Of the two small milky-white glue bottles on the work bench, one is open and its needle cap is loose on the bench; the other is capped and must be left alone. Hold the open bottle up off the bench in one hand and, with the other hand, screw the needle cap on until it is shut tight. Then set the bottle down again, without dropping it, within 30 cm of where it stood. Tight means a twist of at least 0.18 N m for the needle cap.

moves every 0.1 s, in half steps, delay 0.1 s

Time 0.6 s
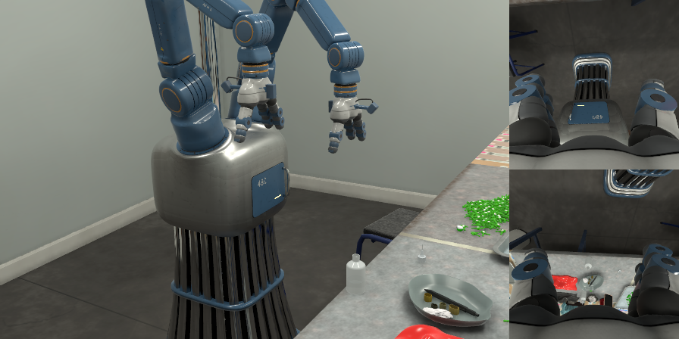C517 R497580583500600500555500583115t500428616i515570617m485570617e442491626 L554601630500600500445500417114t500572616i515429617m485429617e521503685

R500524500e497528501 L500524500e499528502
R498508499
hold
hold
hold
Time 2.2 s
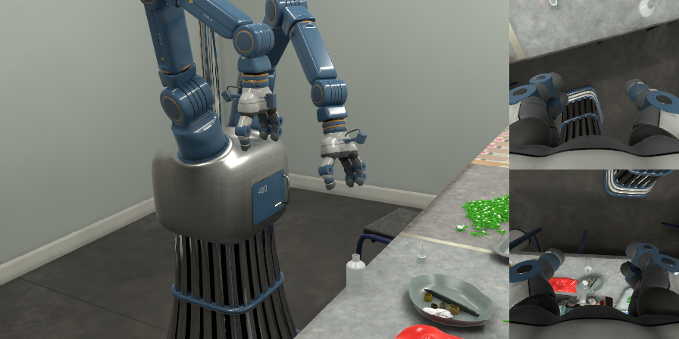C517 R497584583500600500555500583072t500452616i515547618m485547618e441497627 L548619598511592463428482433072t500548616i515454617m485454617e520519673

R525500498t500512500i500488500m500488500 L488534438470514483500t500499500i500501500m500501500
R549502497499502497500t500512500i500488500m500488500 L489536441471512481500t500494500i500505500m500505500
R572506494499504497500i500493500m500493500 L490536443471514481500t500498500i500502500m500502500
R586506492497506497500t500504499i500496499m500496499 L492534448471514481500t500498500i500502500m500502500
R595510493498506495500t500502500i500498500m500498500 L494534454474512480500t500493499i500506499m500506499
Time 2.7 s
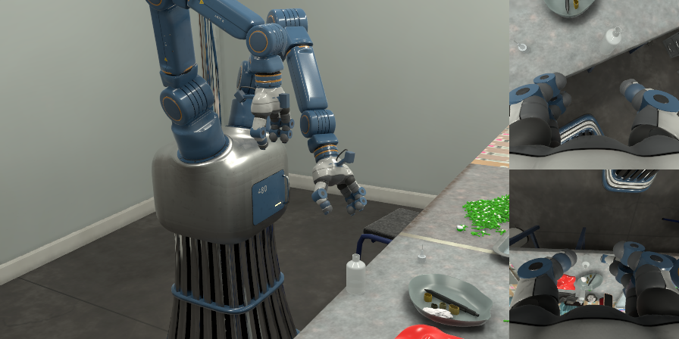C517 R507584583501600499557500582041t500467616i515532618m485532618e447499622 L544629580518576438416479449064t500544616i515457617m485457617e520530664

R595512493498504495500t500502500 L492534457472510479500t500498500i500502500m500502500e483556464
R591512492498504495500t500506498i500495499m500495499 L493534460472510479500t500499500e480562465
R591516492498506495500t500502500i500498500m500498500 L496536465472508479500t500502500i500499500m500499500
R593520492496506494500t500502499i500498499m500498499 L498536471473508477500i500499500m500499500
R591522492496506494500t500505499i500496499m500496499 L499534473473508477500
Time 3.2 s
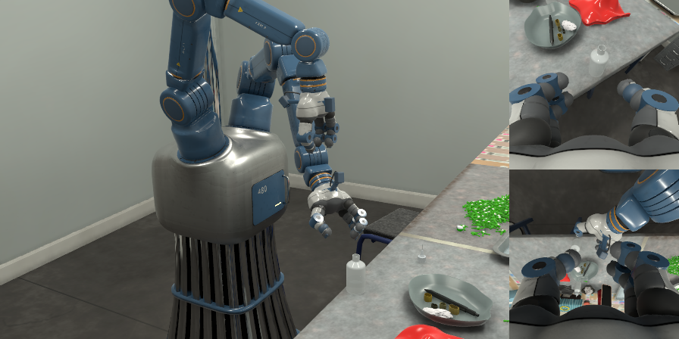C517 R536588580506600497561499579033t500472615i515528617m485528617e469508612 L543640568525550417408486464060t500542616i515459617m485459617e515550653

R588524493498506495500t500501500i500499500m500499500 L499536478473506477500
R587528495498506495500t500504499i500497499m500497499 L499534482475504478500
R586534494497506492500t500499501i500500501m500500501 L499528487480504480500
R586538494497506492500t500501500i500499500m500499500 L501520494485504485500
R582544492497506492500t500505498i500496499m500496499 L501512498489502491500
